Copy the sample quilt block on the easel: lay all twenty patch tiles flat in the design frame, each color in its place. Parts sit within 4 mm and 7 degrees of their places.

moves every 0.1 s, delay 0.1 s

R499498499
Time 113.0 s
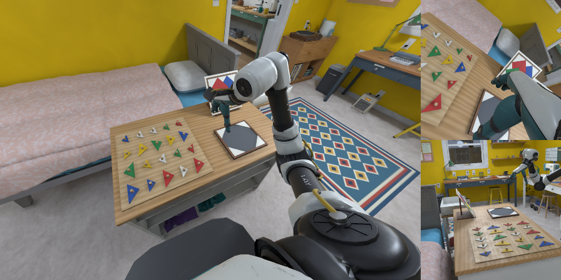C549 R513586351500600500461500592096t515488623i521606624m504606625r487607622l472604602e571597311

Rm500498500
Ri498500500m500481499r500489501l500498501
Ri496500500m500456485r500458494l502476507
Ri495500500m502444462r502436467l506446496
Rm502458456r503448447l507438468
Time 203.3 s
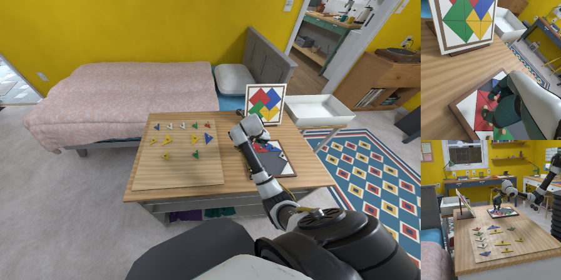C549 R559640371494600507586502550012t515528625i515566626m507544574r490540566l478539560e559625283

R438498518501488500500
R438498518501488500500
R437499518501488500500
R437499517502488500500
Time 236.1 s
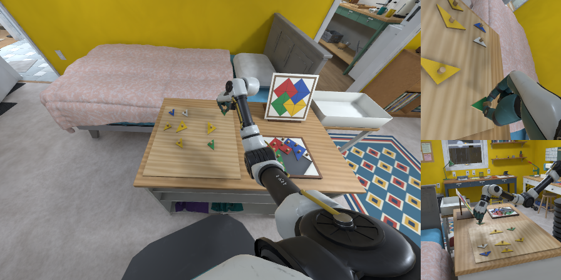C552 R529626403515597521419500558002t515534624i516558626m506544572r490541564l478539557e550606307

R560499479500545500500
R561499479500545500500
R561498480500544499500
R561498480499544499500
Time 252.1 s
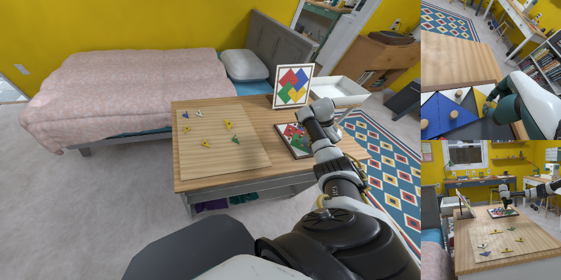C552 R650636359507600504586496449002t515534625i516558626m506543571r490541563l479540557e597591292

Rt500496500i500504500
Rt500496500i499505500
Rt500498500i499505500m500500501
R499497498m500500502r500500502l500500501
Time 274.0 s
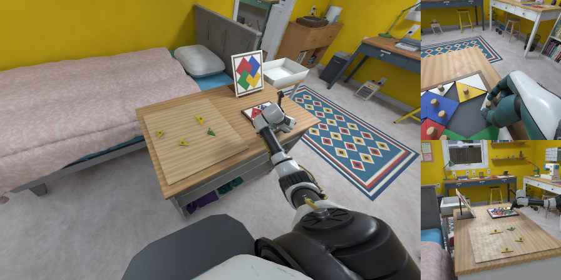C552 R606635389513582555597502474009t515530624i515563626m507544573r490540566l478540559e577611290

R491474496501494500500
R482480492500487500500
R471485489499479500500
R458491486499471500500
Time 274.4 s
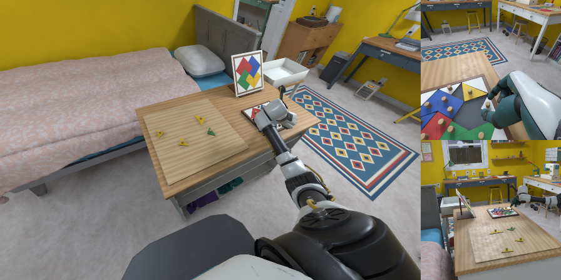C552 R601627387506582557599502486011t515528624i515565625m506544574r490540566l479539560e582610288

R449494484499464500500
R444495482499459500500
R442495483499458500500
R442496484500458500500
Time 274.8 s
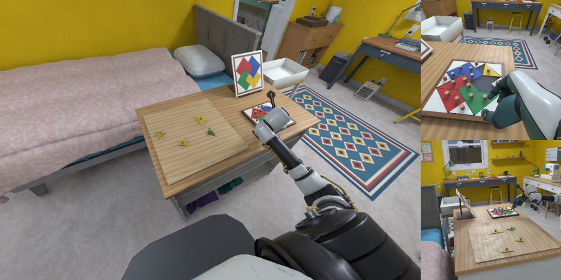C552 R580625381480583552594502535011t515528624i515565625m506544574r490540566l479539560e593608276

R441497486500458500500
R441497487500458500500
R441496489500458501500
R442497490501458501500
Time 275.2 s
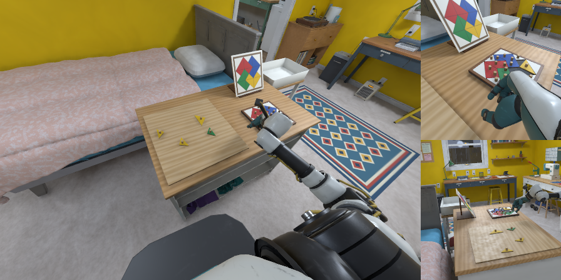C552 R555624375456584533561501580011t515528624i515565625m506544574r490540566l479539560e602601271

R442497491501459501500
R442499491501460501500
R441499492500461502500
R439499491500460502500
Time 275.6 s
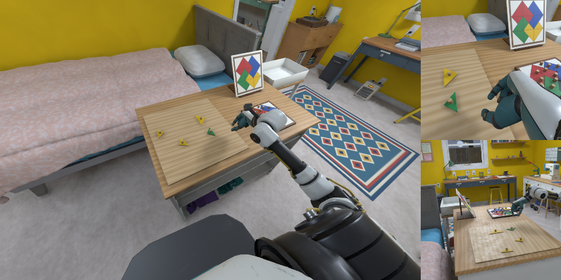C552 R532625370445583504509501600011t515528624i515565625m506544574r490540566l479539560e597606274

R436499490500460501500
R433500488501459501500
R432500488501461501500
R432500486501462500500
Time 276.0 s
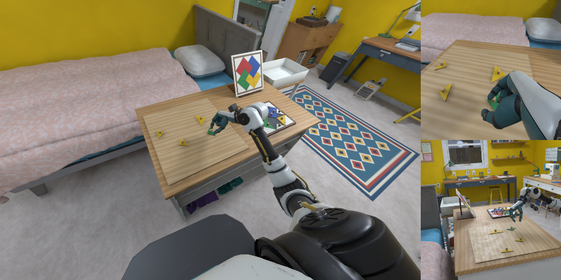C552 R508625365449582475456501590011t515528624i515565625m506544574r490540566l479539560e573617285

R431500485501463500500
R437500485501466500500
R446500486501471500500
R460503489501479499500
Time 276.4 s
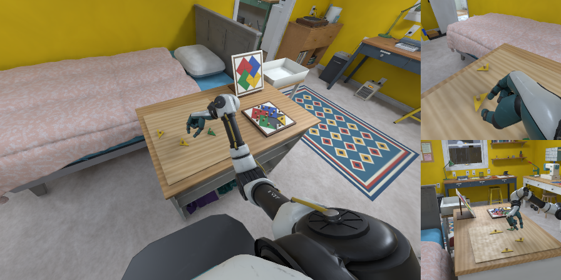C552 R483626359467582454419500558011t515528624i515565625m506544574r490540566l479539560e542617296

R474510492501487499500
R486512496501493500500
hold
R499500499
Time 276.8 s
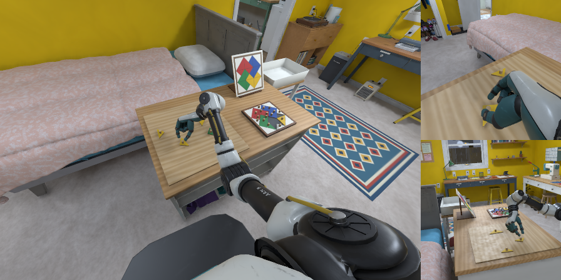C552 R474630357476583450410500543011t515528624i515565625m506544574r490540566l479539560e528613298

hold
hold
R499506499
R500513499
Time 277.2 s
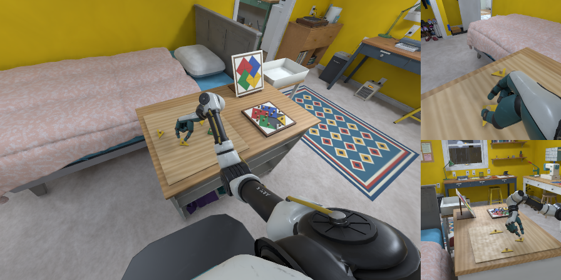C552 R473630357475583450410500544011t515528624i515565625m506544574r490540566l479539560e528613298

R500514499
R500510499t500505500i500497500
hold
Rt500505500
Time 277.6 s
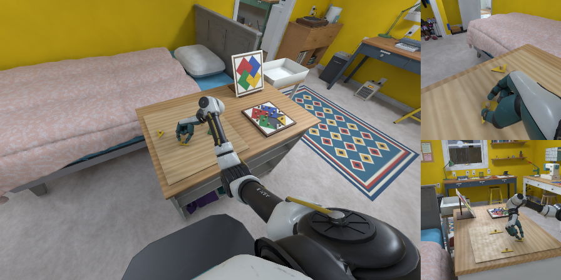C552 R474636357476583450410500544009t515530624i516564625m506544574r490540566l479539560e528614297

Rt500504500i500497500
Rt500504500i500497500
Rt500504500
Rt499504500i500497500
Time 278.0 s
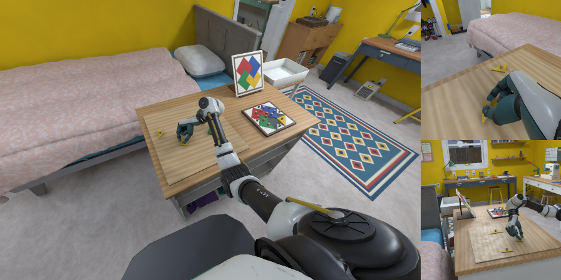C552 R473636357475583450410500544002t515535624i516561625m506544574r490540566l479539560e528614297

R499499499t500501500i500499500
R499498499t500501499m500500498r500500499l500500498
R500492499r500500498
R501484500500501500500t500503499i500497499m500500498
R506478501500503500500m500500498l500501499
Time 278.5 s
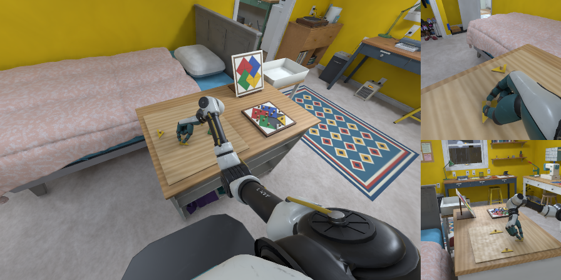C552 R473635357475583450410500544002t515536624i516560625m506544573r490540565l479539558e528614297

R514478504500506499500r500501499
R527481509500510499500
R540485514500515500500
R553490518500521500500
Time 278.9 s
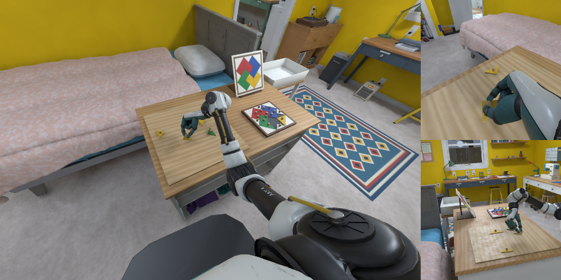C552 R481627360471583453415500553001t515536624i516560625m506544571r490541563l478540558e533614298

R561495520500525500500
R564498521500526500500
R565499522500526501500
R565498522500526501500
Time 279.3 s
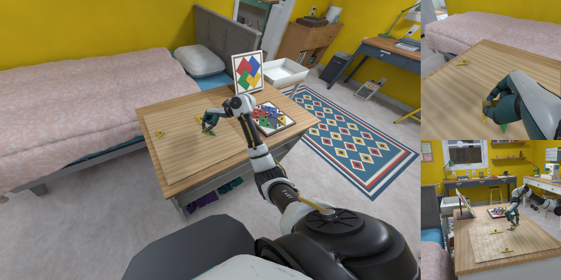C552 R504626369457583465437500578001t515536624i516560625m506544571r490541563l478540558e558615296

R564498521500526500500
R564498521500526500500
R564499521500527500500
R563499521500526500500
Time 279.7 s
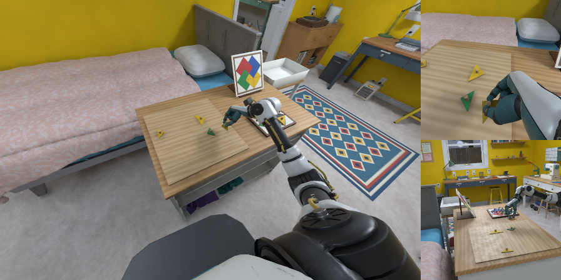C552 R530625378447583482469500595001t515536624i516560625m506544571r490541563l478540558e584607289

R563499522500526499500
R563498522500526499500
R563498521500527500500
R563498521501527500500
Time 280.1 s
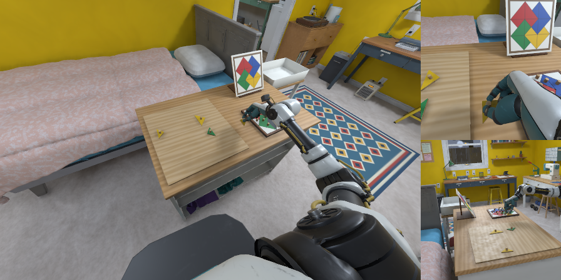C552 R555625388444583502505501600001t515536624i516560625m506544571r490541563l478540558e599596284

R562499521501526499500
R562499521500526499500
R560498521500526500500
R554499519500524500500
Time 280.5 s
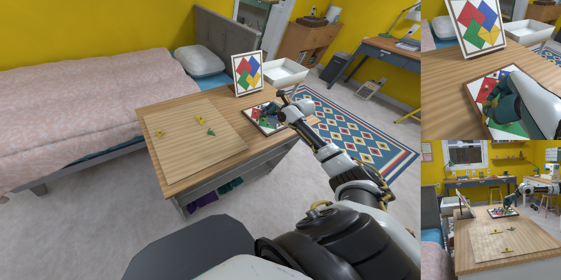C552 R580625398449583522540501592001t515536624i516560625m506544571r490541563l478540558e605590283

R544502515500519499500
R529509509500513499500
R517513505500508499500
R506511501500504500500
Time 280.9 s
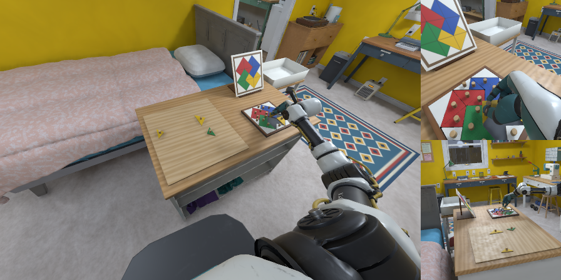C552 R597628404455583533560500580001t515536624i516560625m506544571r490541563l478540558e601592286

hold
hold
hold
R498504499500501499500
R498509500499502499500
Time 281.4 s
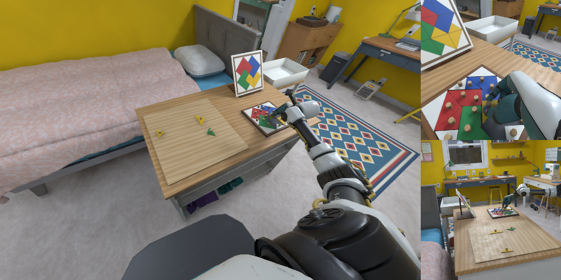C552 R598630404456583534562500579001t515536624i516560625m506544571r490541563l478540558e599594286

R497510499
R498505499
R499504498
R500503498
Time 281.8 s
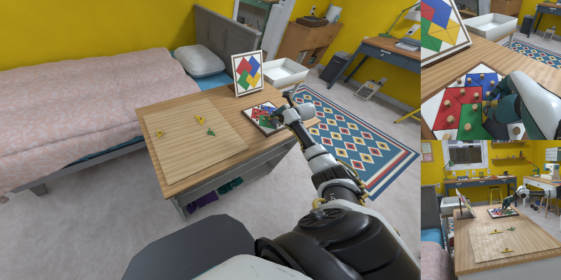C552 R598634405457584534563501577001t515536624i516560625m506544571r490541563l478540558e597597287

R500503499
R499502500t501502500i500498500
Rt500501500i500499500
Rt500499500i500501500
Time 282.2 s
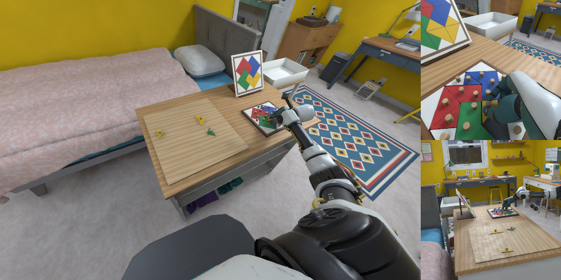C552 R598636405457584534563501577001t515536624i516560625m506544571r490541563l478540558e596598287

Rt500497500i500503500
Ri500503500
hold
Rt500497500m500500501r500500501l500500501
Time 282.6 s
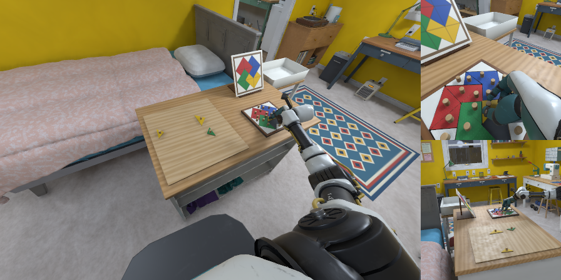C552 R598636405457584534563501577005t515533625i516562625m506544571r490541563l478540558e595598287

Rm500500502r500500502
R500498498
Rl501500501
R500496498m500499501
R499488499r500499501l501499501
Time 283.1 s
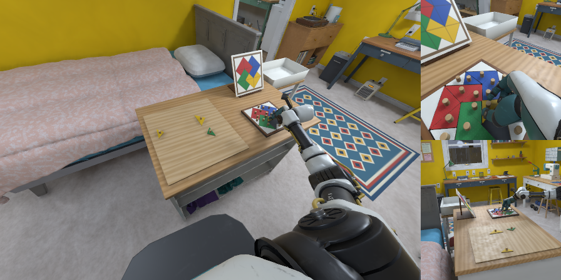C552 R598636405457584534563501577008t515531625i516563625m506544573r490541565l478540559e596598287

R498479498500499500500t500497500i499503500
R493474497500496500500
R486477494500493500500
R473484490500486500500
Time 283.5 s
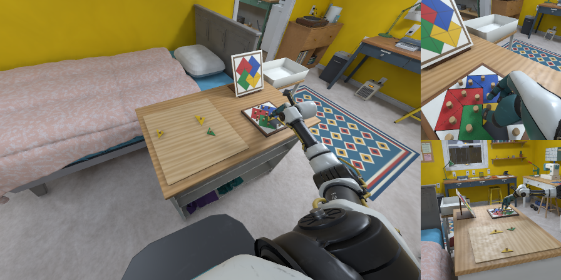C552 R597630405457584533562501579010t515529625i515565625m506543574r490540566l479539560e598595287

R461491486500480500500
R448496483500473500500
R439497481500469501500
R433498479500466501500
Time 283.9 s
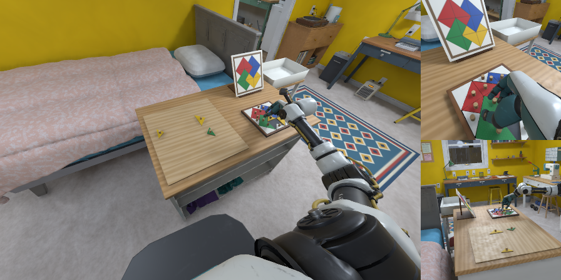C552 R582627400450584521540501592012t515528625i515565625m506543574r490540566l479539560e602592285

R433497479500466501500
R432497479501465501500
R432497480501465501500
R432497480500465501500
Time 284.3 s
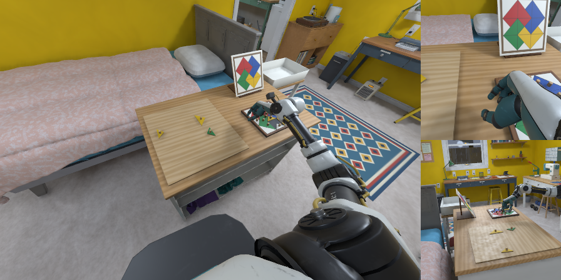C552 R556627391445583497495501600012t515528625i515565625m506543574r490540566l479539560e596597288

R431497479500466501500
R431497479500466501500
R433498480500467500500
R441497482500470500500
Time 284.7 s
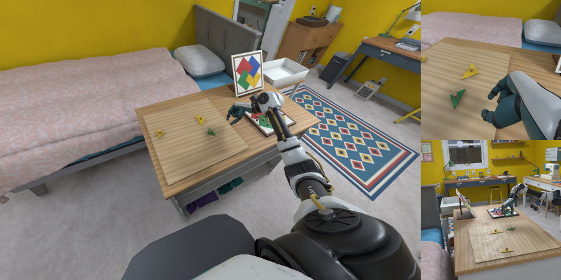C552 R529627382452583472450500587012t515528625i515565625m506543574r490540566l479539560e578604298

R451498484500476500500
R467505489500484500500
R480511493500490500500
R492510496
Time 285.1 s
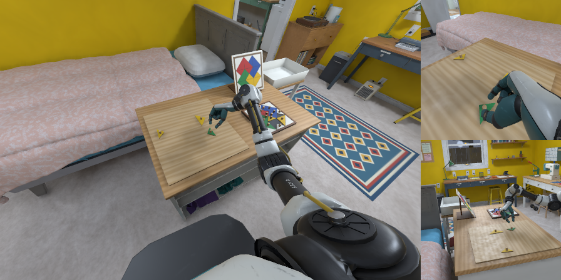C552 R510627376464583457424500565012t515528625i515565625m506543574r490540566l479539560e558606305

hold
R499499498500500500500
hold
R499498499
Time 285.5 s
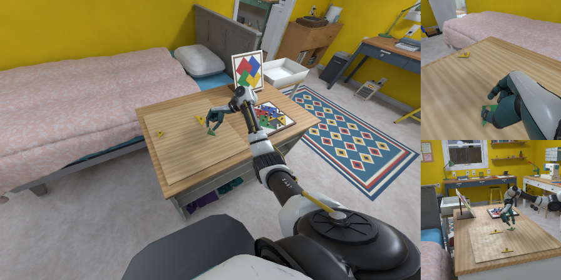C552 R508630375466583456421500561012t515528625i515565625m506543574r490540566l479539560e555606305

hold
R500502499
R500510499
R500515499
R500513499
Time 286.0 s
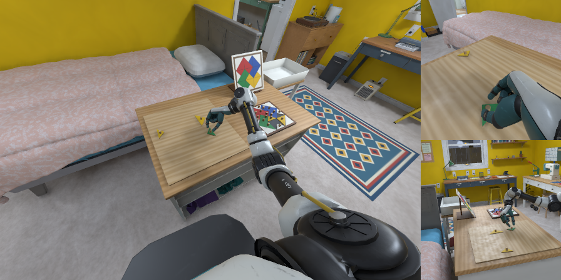C552 R508633376465583456421500561012t515528625i515565625m506543574r490540566l479539560e555607305

R500507498t500507500i500495500
hold
Ri501494500
Rt500506500i501494500
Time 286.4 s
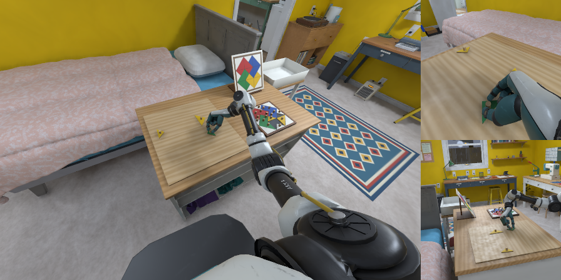C552 R508636375465583456421500561004t515533625i515562626m506543574r490540566l479539560e555607305

Rt500505500i501494500
Rt500501499i500498499
Rt500502499i500497499m500500499r500500499l500500499
Rm500500498r500501498l500501498
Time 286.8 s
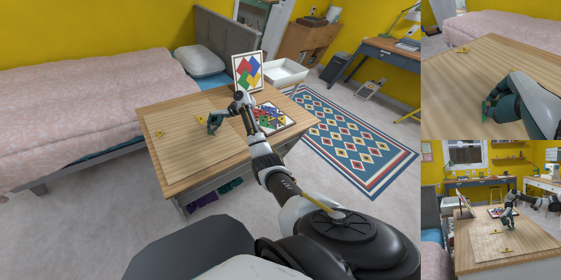C552 R508636375465583456421500561001t515535625i516559626m506543574r490540566l479539560e555607305

R499494499i500498499
R499487499r500501498
R502481500500502500500
R506478500500506500500
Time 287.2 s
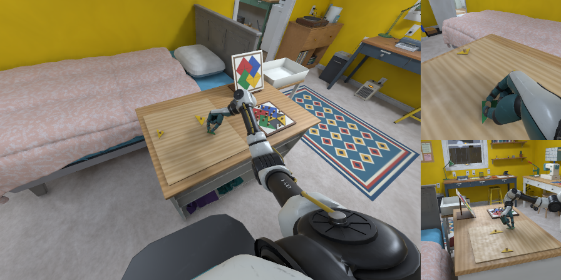C552 R508633375465583456421500562002t515535625i516558625m506543572r490541564l479540558e555607305

R514479500500513500500
R523482501500521500500
R532488502500530500500
R539494503500537500500
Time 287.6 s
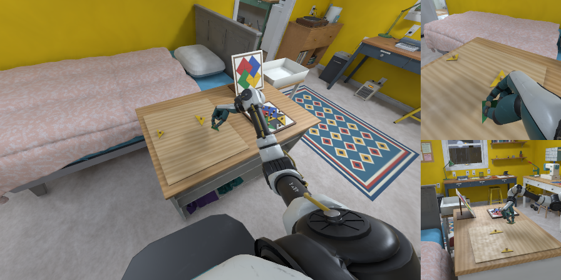C552 R515626377457583464436500577002t515535625i516559625m506543572r490541564l479540558e564608301

R542498503500541500500
R543499503500542500500
R541498503500542500500
R539498503500541500500
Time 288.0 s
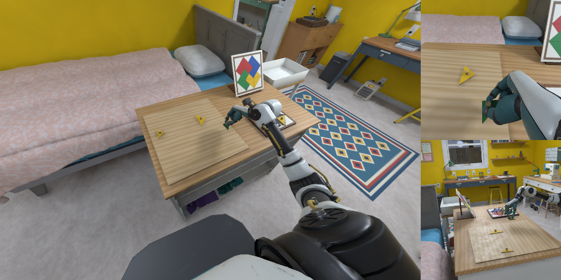C552 R531626380445583492487500599002t515535625i516559625m506543572r490541564l479540558e585609287

R538498503500541500500
R539499504500542500500
R540499504500543500500
R540500505500543500500
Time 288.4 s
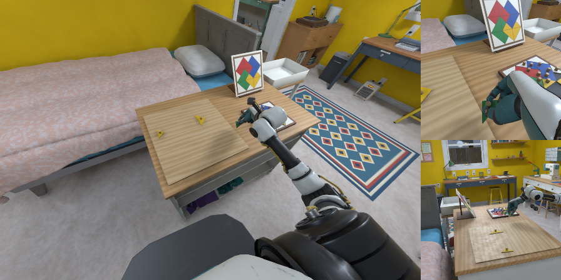C552 R547625382449583524542500591002t515535625i516559625m506543572r490541564l479540558e592609277

R540499505500544499500
R539500505500544499500
R539500505499544499500
R539500506499544500500
